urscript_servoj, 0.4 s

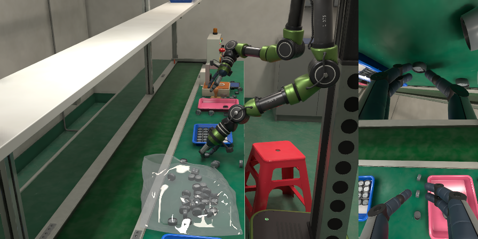R joints 38 -4 92 48 -99 36, 468 -352 152, 52 7 -85, 14 -99 0, 26, tips 0 -22 145, 12 21 147, -12 21 147. L joints -3 -15 79 -29 -24 -87, 444 165 24, 39 -45 -81, 60 78 -15, 25, tips 0 22 145, 12 -20 147, -12 -19 146. Torso joints 776. Base. Camera 304 1668 749, 16 -92 -36, -99 -16 -2
servoj([0.6593, -0.0612, 1.5981, 0.8428, -1.7300, 0.6214]) # right
rq_move(203) # right
set_thumb([0.000, -0.022, 0.145]) # right
set_index([0.012, 0.021, 0.147]) # right
set_middle([-0.012, 0.021, 0.147]) # right
servoj([-0.0484, -0.2553, 1.3806, -0.5039, -0.4117, -1.5191]) # left
rq_move(205) # left
set_thumb([0.000, 0.022, 0.145]) # left
set_index([0.012, -0.020, 0.147]) # left
set_middle([-0.012, -0.019, 0.146]) # left
set_torso([0.776])
set_base([0.000, 0.000, 0.0000])

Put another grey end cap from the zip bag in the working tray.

servoj([0.6590, -0.0606, 1.5971, 0.8429, -1.7297, 0.6216]) # right
rq_move(201) # right
set_index([0.012, 0.021, 0.146]) # right
set_middle([-0.012, 0.021, 0.146]) # right
servoj([-0.0487, -0.2547, 1.3797, -0.5050, -0.4119, -1.5180]) # left
rq_move(246) # left
set_thumb([0.000, 0.015, 0.143]) # left
set_index([0.012, -0.012, 0.145]) # left
set_middle([-0.012, -0.012, 0.145]) # left
set_base([0.000, 0.000, 0.0002])
